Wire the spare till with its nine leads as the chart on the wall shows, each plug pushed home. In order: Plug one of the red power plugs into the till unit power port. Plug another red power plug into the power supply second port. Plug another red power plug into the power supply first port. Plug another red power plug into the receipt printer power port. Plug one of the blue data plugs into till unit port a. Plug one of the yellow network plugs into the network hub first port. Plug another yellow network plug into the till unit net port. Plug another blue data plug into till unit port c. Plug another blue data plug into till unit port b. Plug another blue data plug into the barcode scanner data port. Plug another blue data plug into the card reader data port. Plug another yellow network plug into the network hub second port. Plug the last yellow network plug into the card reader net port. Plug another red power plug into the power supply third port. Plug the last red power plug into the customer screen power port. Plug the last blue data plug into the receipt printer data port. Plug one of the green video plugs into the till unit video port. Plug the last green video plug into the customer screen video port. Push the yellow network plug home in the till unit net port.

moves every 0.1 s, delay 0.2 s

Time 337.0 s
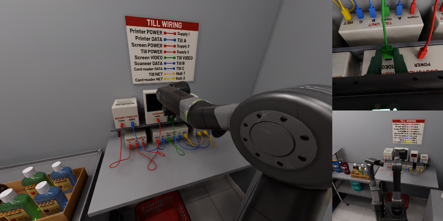C524 R505580396486586548404500471020e539519279 E560524

R498499507
R498499509
R498499511
hold
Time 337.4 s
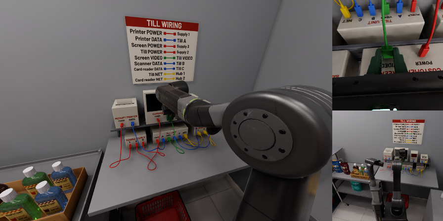C524 R504580399486587547404500471020e537520283 E560524

hold
R499500504
R500500503
R500499502502500501500
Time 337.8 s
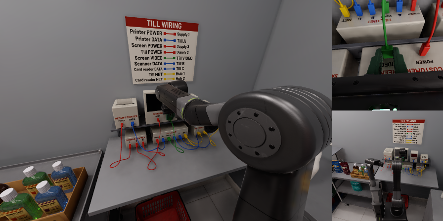C524 R504580400486587547404500472020e536520284 E560524

hold
hold
R501500500500500500500
hold
hold
